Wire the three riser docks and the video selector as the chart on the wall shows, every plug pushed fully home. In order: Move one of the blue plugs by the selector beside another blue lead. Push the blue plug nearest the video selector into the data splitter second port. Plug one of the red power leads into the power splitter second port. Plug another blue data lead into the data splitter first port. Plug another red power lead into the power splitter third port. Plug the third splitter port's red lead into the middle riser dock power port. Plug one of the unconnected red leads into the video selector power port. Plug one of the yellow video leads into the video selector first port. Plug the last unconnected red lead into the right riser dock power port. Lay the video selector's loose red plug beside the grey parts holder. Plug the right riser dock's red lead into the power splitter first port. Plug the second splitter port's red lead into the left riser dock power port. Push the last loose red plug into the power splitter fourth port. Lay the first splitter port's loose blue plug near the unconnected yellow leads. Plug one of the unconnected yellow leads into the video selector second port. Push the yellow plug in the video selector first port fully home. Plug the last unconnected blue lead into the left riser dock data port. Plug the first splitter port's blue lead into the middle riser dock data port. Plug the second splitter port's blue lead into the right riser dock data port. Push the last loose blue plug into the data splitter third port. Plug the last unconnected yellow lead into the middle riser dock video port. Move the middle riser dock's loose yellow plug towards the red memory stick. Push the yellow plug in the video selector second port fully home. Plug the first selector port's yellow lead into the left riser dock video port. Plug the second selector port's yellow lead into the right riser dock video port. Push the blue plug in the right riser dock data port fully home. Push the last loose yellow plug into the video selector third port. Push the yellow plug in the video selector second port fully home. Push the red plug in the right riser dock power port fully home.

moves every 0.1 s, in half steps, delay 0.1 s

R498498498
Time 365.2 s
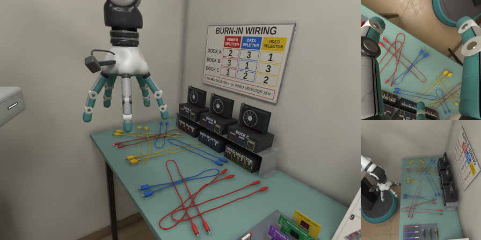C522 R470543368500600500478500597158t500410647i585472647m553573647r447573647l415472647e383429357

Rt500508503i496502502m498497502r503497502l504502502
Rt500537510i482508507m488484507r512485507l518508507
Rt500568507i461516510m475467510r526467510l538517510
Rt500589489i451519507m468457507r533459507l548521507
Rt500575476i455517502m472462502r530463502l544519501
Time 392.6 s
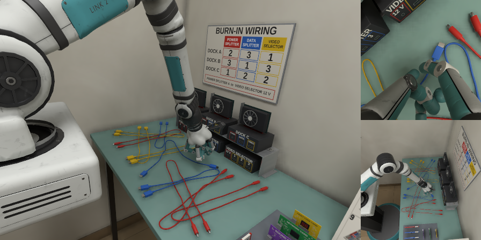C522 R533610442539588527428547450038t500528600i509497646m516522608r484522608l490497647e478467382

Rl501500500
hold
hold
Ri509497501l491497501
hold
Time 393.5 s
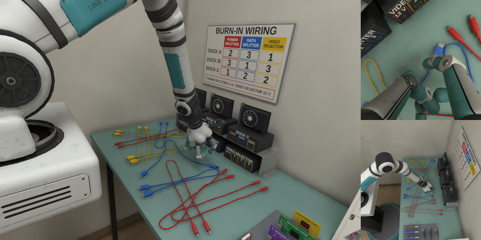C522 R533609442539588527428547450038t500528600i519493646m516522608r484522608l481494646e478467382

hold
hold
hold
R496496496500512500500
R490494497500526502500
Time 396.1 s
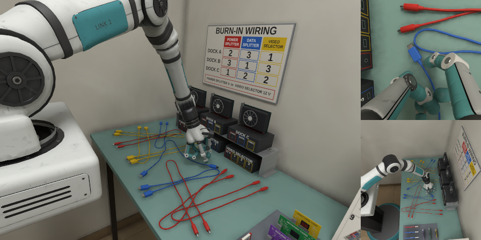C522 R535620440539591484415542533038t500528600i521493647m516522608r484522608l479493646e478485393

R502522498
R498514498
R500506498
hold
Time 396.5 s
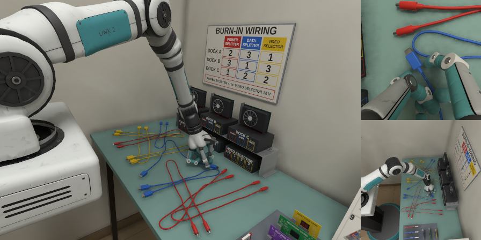C522 R536624440539591484416542533038t500528600i521493647m516522608r484522608l479493646e479488394

R498500494
R495498490
R501498488
R513498489
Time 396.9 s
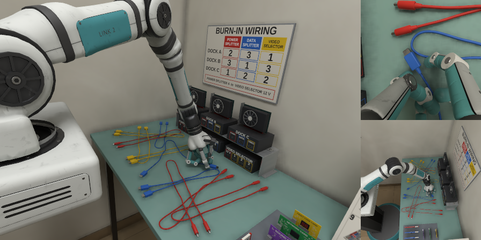C522 R536625439539591484416542533038t500528600i521493647m516522608r484522608l479493646e479488394

R516498495l500500501
R508498501
R500496504
hold
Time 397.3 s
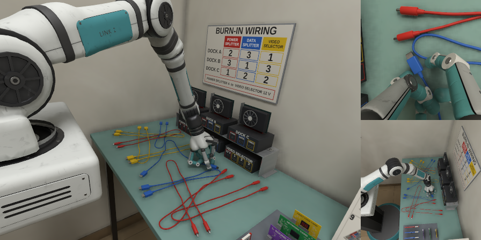C522 R538624439539591484416542533038t500528600i522493647m516522608r484522608l479493647e480488393

Rl499500500
R500498498
hold
Ri491503500l510504499
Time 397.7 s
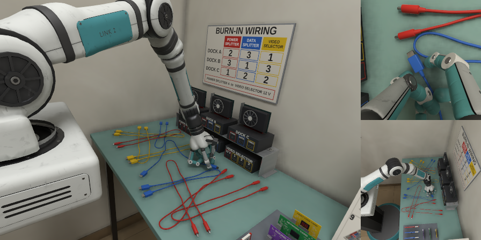C522 R538624439539591484416542533038t500528600i521493647m516522608r484522608l479493647e480489393

Ri484505493l517506492
Ri483506491l519506489
Ri482506488l514504490
Ri481504488l513502492
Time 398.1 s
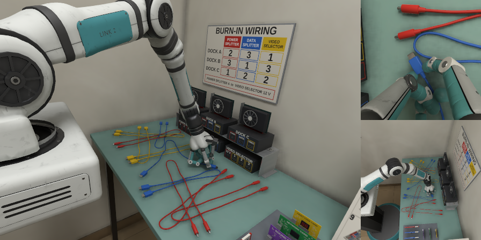C522 R538624439539591484416542533038t500528600i514498645m516522608r484522608l487499644e480489393

Ri481502488
Ri483501489
Rl514500492
Ri484501490l515500492
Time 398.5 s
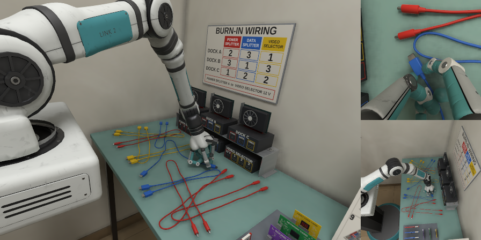C522 R538624439539591484416542533038t500528600i513498644m516522608r484522608l485499644e480489393

hold
hold
R500488498
R500476498
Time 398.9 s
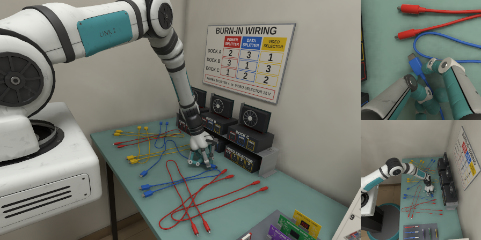C522 R538624439539591484416542533038t500528600i513498644m516522608r484522608l485499644e479488393

R500462496
R500454496
R500468498
R500488498
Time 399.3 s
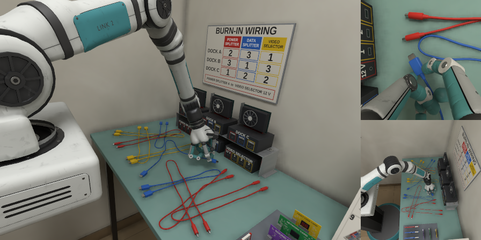C522 R538616439539591484416542533038t500528600i513498644m516522608r484522608l485499644e478482391

hold
hold
R496470498500492500500
R488446503500482500500
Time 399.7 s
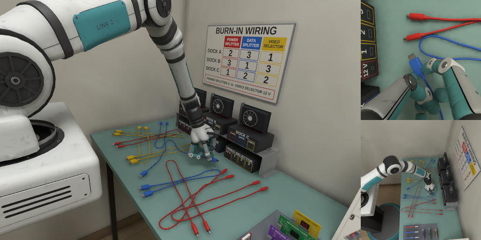C522 R538614439540591485415542531038t500528600i513498644m516522608r484522608l485499644e478480391

R467446517502466498500
R446464528500452496500
R437480541500446496500
R444494547500444496500
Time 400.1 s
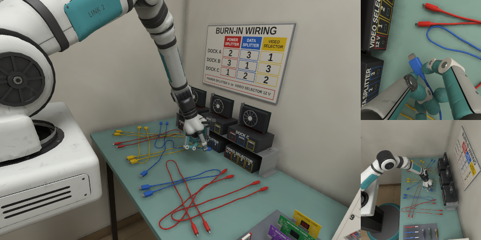C522 R528606446544590499410544502038t500528600i513498644m516522608r484522608l485499644e470470389

R458510555500444496500
R471520566502444496500
R490534577504444496500
R508542582504448496500
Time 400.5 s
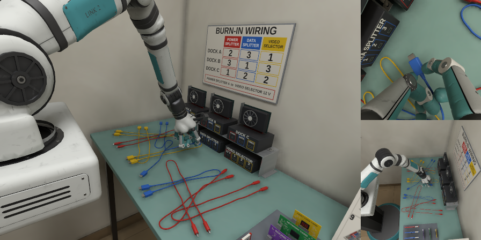C522 R522610462544588519419547465038t500528600i513498644m516522608r484522608l485499644e468475393

R534546572502460498500
R551544556502474500500
R547534536502486500500
R536520523502492500500
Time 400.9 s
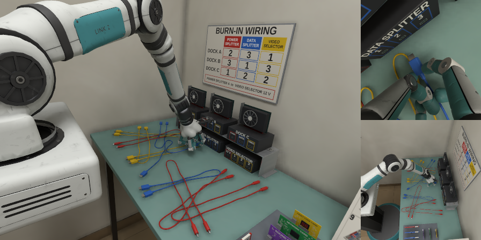C522 R530620475539588528429548448038t500528600i513498644m516522608r484522608l485499644e474489397

R519508511
hold
R502498496502500500500
hold
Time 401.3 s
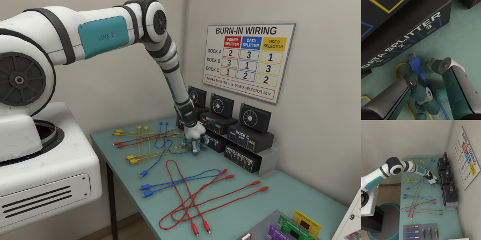C522 R532622477539588529430548447038t500528600i513498644m516522608r484522608l485499644e476492397

hold
R506500502502498500500
R510504505502496500500
R510504505
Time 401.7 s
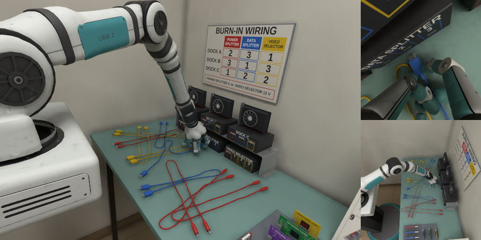C522 R534622477538587530431549446038t500528600i513498644m516522608r484522608l485499644e477493397

R508500503
R508496503
R506496502
R504496502
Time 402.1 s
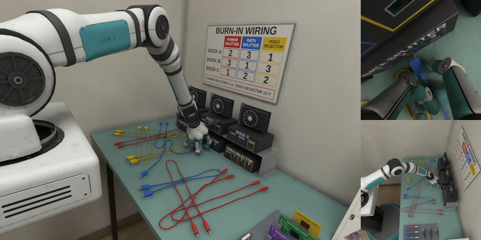C522 R536623478538587530431549446038t500528600i513498643m516522608r484522608l485499644e477495397

R504496502
R506494502
hold
R506492500
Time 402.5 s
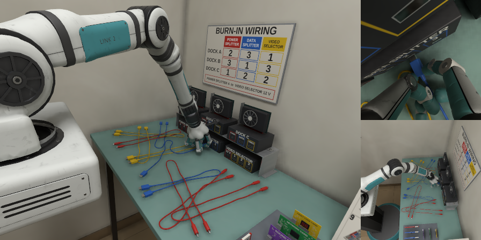C522 R536622479538587530431549446038t500528600i512500643m516522608r484522608l484501644e477495397

R506492500
hold
R504496500
hold
hold
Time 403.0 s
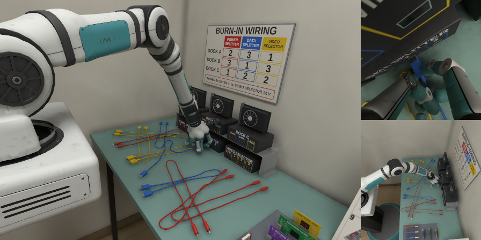C522 R537622479538587530431549446038t500528600i512501642m516522608r484522608l484502644e478495397

R500500498
R496504494
R493504493
R491500493
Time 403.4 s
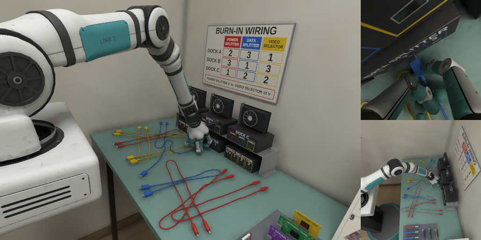C522 R536623478538587530431549446038t500528600i512499643m516522608r484522608l484500645e477495397

hold
hold
R498498496
hold
hold
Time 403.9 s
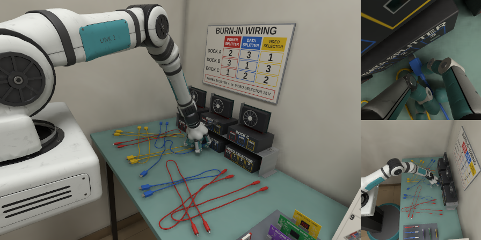C522 R535623478538587531431549446038t500528600i512498643m516522608r484522608l484500645e477494397

R504492500502502500500
R506490502506502500500
R508492501
R510496501
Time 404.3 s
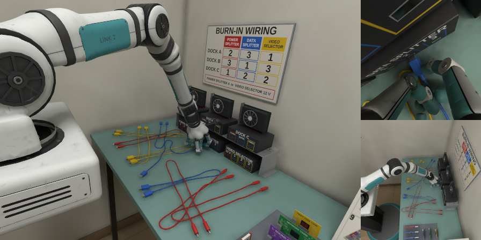C522 R536622479538586532431550448038t500528600i512499643m516522608r484522608l484500645e477494396

hold
hold
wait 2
R506496502
R508496503
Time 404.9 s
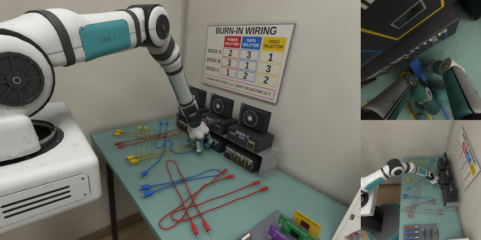C522 R537622479538587532431550448038t500528600i512500643m516522608r484522608l484501644e478495396

R508494503
R510494503
hold
hold
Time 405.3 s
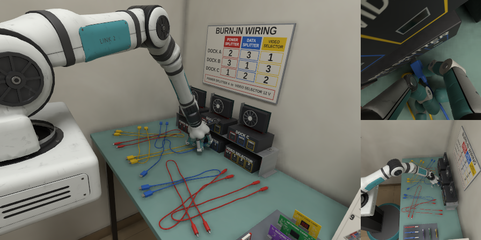C522 R538621480538587532431550448038t500528600i512502642m516522608r484522608l484504643e478495396

R504496502
R502498500
hold
hold
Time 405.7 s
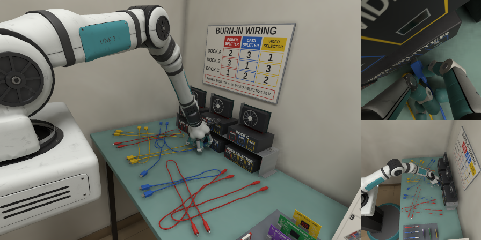C522 R537622480538587532431550448038t500528600i512502642m516522608r484522608l484504644e478495396

R504496500
hold
hold
R508494501498504498500
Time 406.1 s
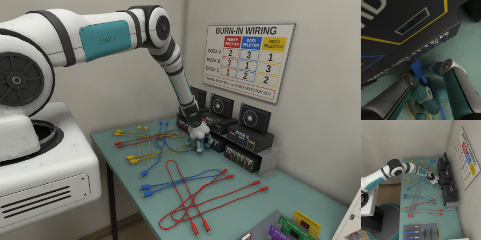C522 R537622480538587532431550448038t500528600i512502642m516522608r484522608l484504644e478495396

R510492505494504498500
R511492507
R513494507498502500500
hold
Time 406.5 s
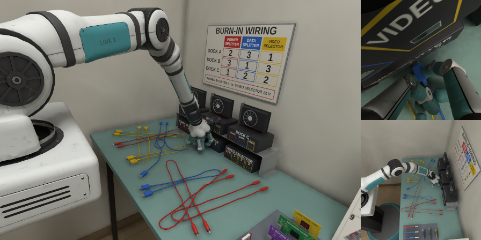C522 R539621481539588528430548448038t500528600i511502642m516522608r484522608l484502644e478497397

hold
R500498496
R500498496
R500498496
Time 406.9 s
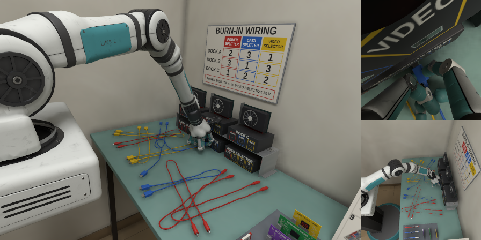C522 R539621481539588528430548448038t500528600i511501642m516522608r484522608l484501645e478497397

hold
hold
hold
R504500498506502494500
R506502500511502489500
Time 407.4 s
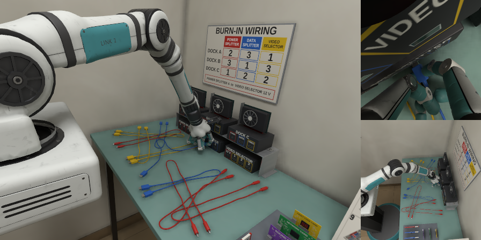C522 R539621480540587529430549448038t500528600i511501642m516522608r484522608l484501645e477497397

R506502504513502487500
R508500505509502491500
R511498507
R512498505
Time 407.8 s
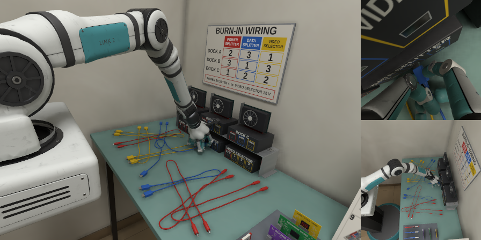C522 R540621481546582534433557453038t500528600i511503641m516522608r484522608l484503644e477497397

R508498503
R506498502
R504498500
R502498500
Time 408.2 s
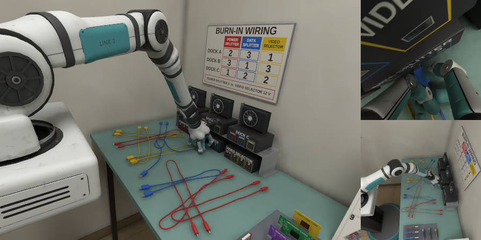C522 R540622481546582534433557453038t500528600i511504641m516522608r484522608l484504644e477497397

hold
hold
Ri509497500l491496500
Ri509496500
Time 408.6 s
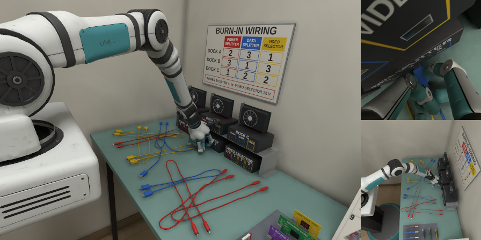C522 R540622481546582534433557453038t500528600i511504641m516522608r484522608l484503644e477497397

Rl491496499
Ri509495502l492495500
Ri502495504l499495502
Ri497496503l503496503
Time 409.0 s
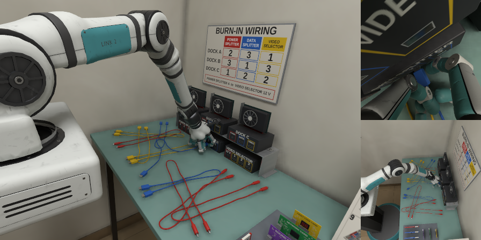C522 R541622482546582534433557453038t500528600i521498641m516522608r484522608l474498643e477497397

Ri494498502l505497503
Ri497499502
Ri499499502l505497501
Rl505496501
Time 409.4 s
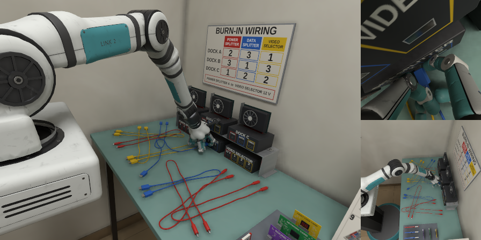C522 R540622482546582534433557453038t500528600i518495645m516522608r484522608l478495646e477497397

Rl505494501
Ri500499501l503493501
Ri500500501l500492500
R502498496496502504500l496492499
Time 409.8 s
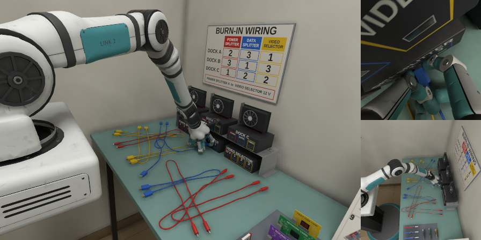C522 R540622482546582534433557453038t500528600i518494647m516522608r484522608l482494647e477497397

R500498496493504509500l493492499
R498498496493504509500i500500499l492494499
R492500497493502509500l491496501
R487500493494500506500l492499503
